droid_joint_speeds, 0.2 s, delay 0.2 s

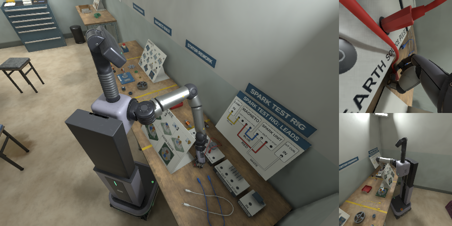R joints 103 36 -41 105 -11 -20 94, 74 -483 0, -25 30 -92, -77 -64 0, 2, tips 15 28 90, 15 47 91, 6 38 53, -8 36 47. Torso joints 835. Base. Camera -432 -428 986, 66 19 -73, 30 -95 3

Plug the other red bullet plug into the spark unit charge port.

[0.26, -0.37, -0.32, 0.40, 0.11, 0.13, 0.15, 1.00, 0.000, 0.000, 0.000, 0.000, 0.000, 0.000, 0.000, 0.000, 0.000, 0.000, 0.000, 0.000, 0.000, 0.000, 0.000, 0.00]
